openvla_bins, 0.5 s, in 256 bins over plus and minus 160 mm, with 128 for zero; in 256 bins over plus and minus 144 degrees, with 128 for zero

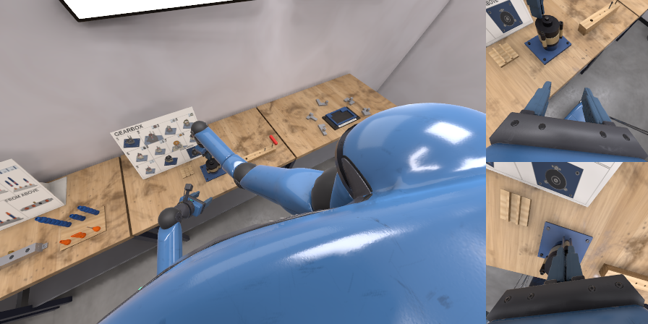R -194 -32 916, 0 51 86, 56 -71 43, 7. L -187 168 766, 27 -11 95, 91 36 -22, 60. Base. Camera 881, 0 -51 -86

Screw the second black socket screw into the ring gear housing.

128 128 128 128 129 129 47 128 128 128 128 128 128 162 128 128 128
